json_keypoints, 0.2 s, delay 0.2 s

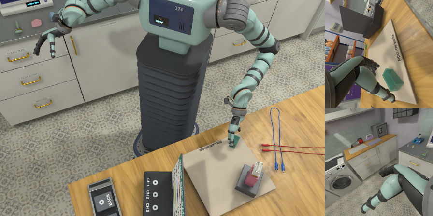R 403 -388 1259, 81 10 -58, -8 -96 -28, 81, tips 13 -10 103, 18 89 104, 3 90 105. L 252 409 928, 5 37 -93, -99 14 0, 79, tips 12 7 104, 17 -85 105, 4 -85 106. Base. Camera 986 329 2040, -55 -21 -81, -38 92 2
{"right": {"points": [305.8, -400.5, 1328.9, 406.7, -340.2, 1273.1, 398.4, -436.3, 1244.8], "thumb": [12.6, -10.3, 103.3], "index": [17.8, 89.0, 104.3], "middle": [3.4, 89.6, 105.3]}, "left": {"points": [245.5, 364.7, 1039.0, 203.2, 415.4, 927.3, 301.0, 401.8, 927.7], "thumb": [12.4, 6.5, 104.3], "index": [17.3, -84.9, 105.5], "middle": [3.7, -84.8, 105.6]}, "base": [0.0, 0.0, 0.000]}

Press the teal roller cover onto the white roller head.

{"right": {"points": [305.6, -400.5, 1328.9, 406.5, -340.2, 1273.2, 398.3, -436.4, 1244.9]}, "left": {"points": [246.2, 365.5, 1037.3, 204.9, 416.0, 925.6, 300.6, 402.7, 926.0], "thumb": [12.5, 3.6, 104.3], "index": [17.2, -82.8, 105.5], "middle": [3.7, -82.9, 105.6]}}
